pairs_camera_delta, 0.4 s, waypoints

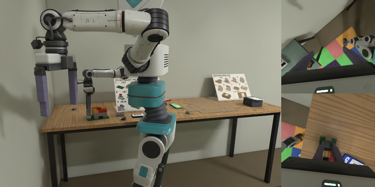R -385 113 1437, -3 98 19, -42 -19 89, 31. L -256 40 626, -1 98 20, 27 -19 95, 128. Base. Camera 1257, 1 -98 -20

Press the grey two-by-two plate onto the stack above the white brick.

R: position x=+1 y=-2 z=-1 grip=+12 | L: position x=+0 y=+0 z=+0
